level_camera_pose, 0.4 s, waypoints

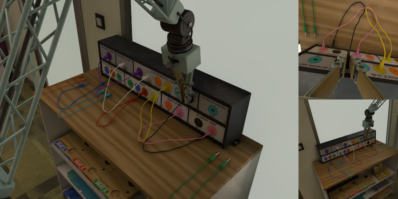R 144 646 984, 16 98 15, -70 0 72, 11. Base. Camera 817, 0 56 83, 100 0 0
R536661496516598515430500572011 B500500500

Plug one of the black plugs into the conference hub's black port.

R539661499518597518430500572000
